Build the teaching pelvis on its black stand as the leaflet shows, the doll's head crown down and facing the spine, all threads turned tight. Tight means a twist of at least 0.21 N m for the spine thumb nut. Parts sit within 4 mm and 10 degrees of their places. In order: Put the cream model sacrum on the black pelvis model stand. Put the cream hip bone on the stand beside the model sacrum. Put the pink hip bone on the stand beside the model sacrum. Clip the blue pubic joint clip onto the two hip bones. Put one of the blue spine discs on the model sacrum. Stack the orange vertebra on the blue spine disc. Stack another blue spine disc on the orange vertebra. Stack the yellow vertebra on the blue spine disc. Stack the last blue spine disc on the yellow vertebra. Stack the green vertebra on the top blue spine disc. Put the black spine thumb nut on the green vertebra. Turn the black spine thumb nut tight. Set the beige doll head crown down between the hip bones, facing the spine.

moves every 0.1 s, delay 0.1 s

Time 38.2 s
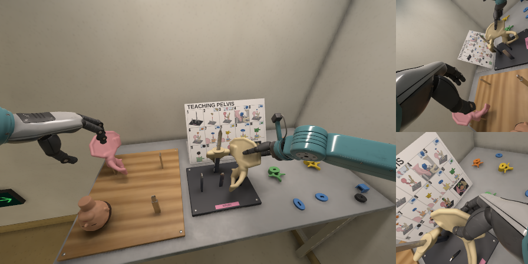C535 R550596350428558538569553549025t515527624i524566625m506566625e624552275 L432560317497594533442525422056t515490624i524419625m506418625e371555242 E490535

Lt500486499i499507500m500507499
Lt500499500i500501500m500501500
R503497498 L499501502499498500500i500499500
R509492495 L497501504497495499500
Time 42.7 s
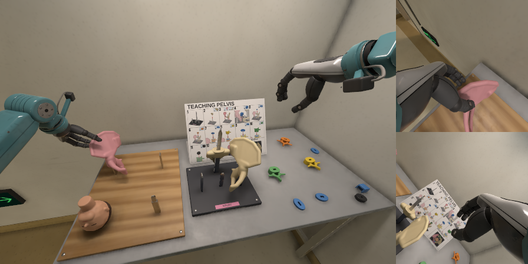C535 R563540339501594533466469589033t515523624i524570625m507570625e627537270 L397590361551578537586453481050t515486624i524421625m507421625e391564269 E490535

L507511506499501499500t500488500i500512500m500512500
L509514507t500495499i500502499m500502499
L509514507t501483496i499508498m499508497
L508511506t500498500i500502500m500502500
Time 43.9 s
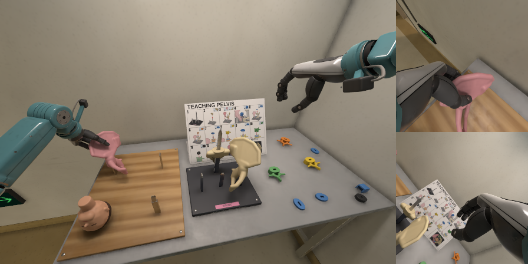C535 R563540339501594533466469589033t515523624i524570625m507570625e627537270 L402597365552578536585452481025t515473624i524434626m506433625e395567271 E490535

Lt500494500i500506500m500505500
Lt500494500i500506500m500505500
Lt500495500i500506500m500505500
Lt500495500i500507500m500506500
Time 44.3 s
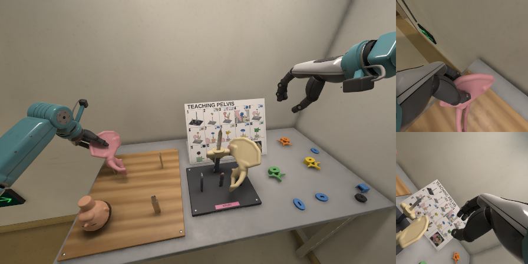C535 R563540339501594533466469589033t515523624i524570625m507570625e627537270 L402597365552578536585452481010t515466625i524441626m506440626e395567271 E490535

Lt500497499i499503499m500501499
Lt501489496i498506497m500504497
Lt502481493i498509496m499507496
Lt503476490i498512495m499510495
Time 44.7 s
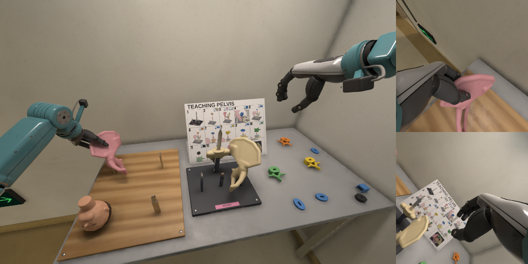C535 R563540339501594533466469589033t515523624i524570625m507570625e627537270 L402597365552578536585452481007t515465625i524443626m507442625e395567271 E490535

L500495500
L500487500t502478491
L500478500
L500472500
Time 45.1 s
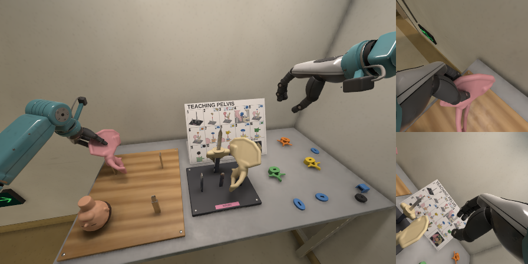C535 R563540339501594533466469589033t515523624i524570625m507570625e627537270 L402594365552578536585452481006t515464624i525443626m506442625e395566272 E490535

L500473500e498484504
L499478500
L499486500
hold
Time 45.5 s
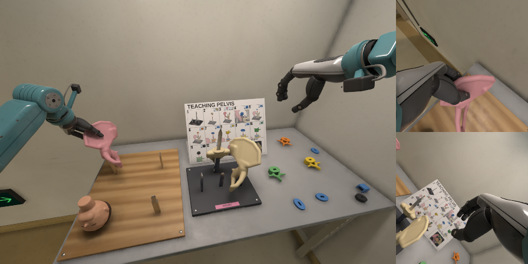C535 R563540339501594533466469589033t515523624i524570625m507570625e627537270 L402585365552578536586452481006t515464624i525443626m506442625e395560273 E490535

hold
hold
L501491499
L505483498
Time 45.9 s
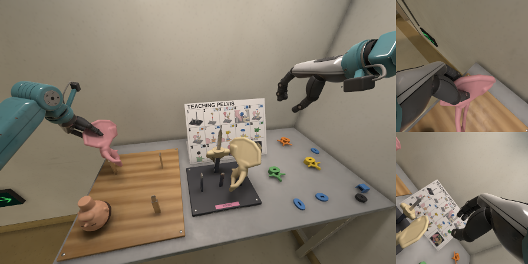C535 R563539339501594533466469589033t515523624i524570625m507570625e627537270 L402583365552578536585452481006t514464624i525443626m506442625e395559273 E490535

L518481496500500499500t504478491i497512495
L533485492
L544487490500500499500
L549489489
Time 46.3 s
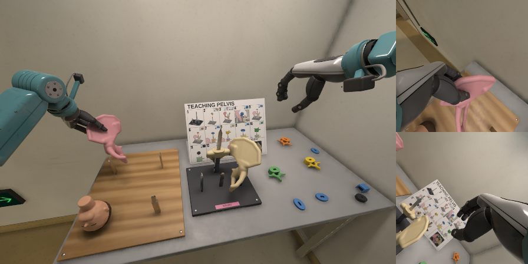C535 R563539339501594533466469589033t515523624i524570625m507570625e627537270 L412576362552577536585451481006t514464624i525444625m506442625e396558274 E490535

L551490488500500499500
L550491488e514501509
L550491488e513495509
L551491488500500499500e510486509
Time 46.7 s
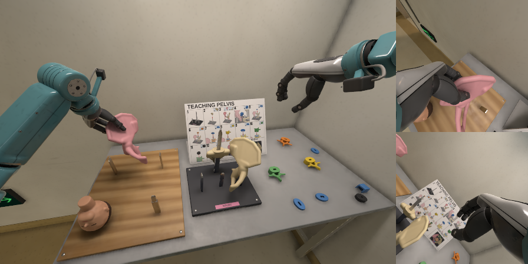C535 R563540339501594533466469589033t515523624i524570625m507570625e627537270 L433572357553577537585451481006t514464624i525444625m506442625e401560277 E490535

L551492488e509480509
L551491488499500498500e511476510
L550492488e516479511
L550493488500500499500e523487513
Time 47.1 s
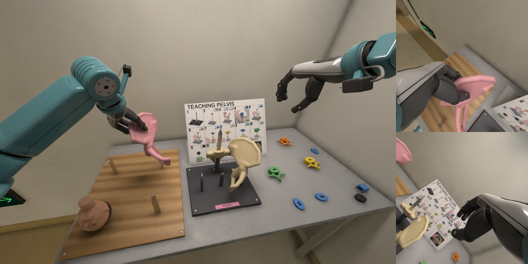C535 R563540340501594533466469589033t515523624i524570625m507570625e627537270 L455569352554576537584449482006t515464624i525444625m506442625e406553281 E490535

L551494488500500499500e526488513
L551495488e527484512
L551495488500500499500t505478491e527478510
L551498488e528476508
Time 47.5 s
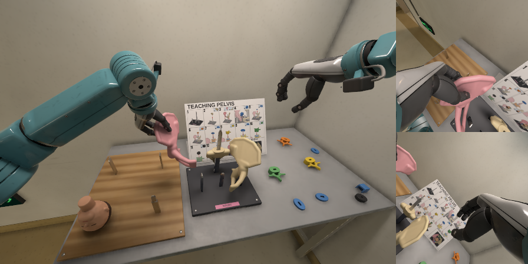C535 R563540339501594533466469589033t515523624i524570625m507570625e627537270 L477567347554576537584449482006t515464624i525444625m506442625e416546287 E490535

L550503488500500498500e532485508
L546510489e532497507
L530522493e520509504
L514530496500500499500
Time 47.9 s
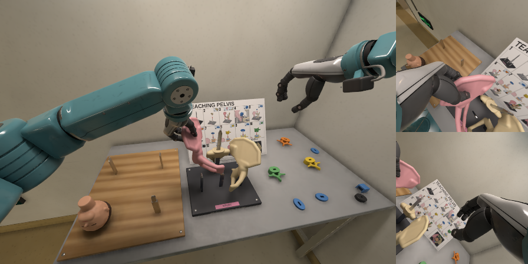C535 R563540339501594533466469589033t515523624i524570625m507570625e626537270 L497570342555575537583448482006t515464624i525443625m506442625e429540290 E490535

L504528498
L501519500
L499509500
hold
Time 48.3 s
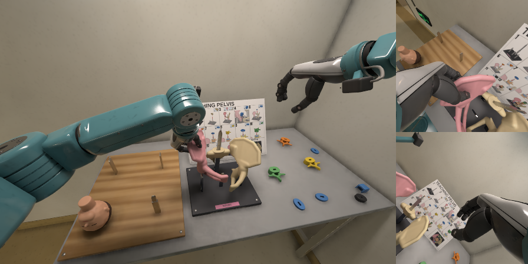C535 R563540340501594533466469589033t515523624i524570625m507570625e627537270 L499580341555575537583447482006t515464624i525443625m506442625e431547290 E490535

hold
L500499500
L500501500
L500505500
L500510500501501499500
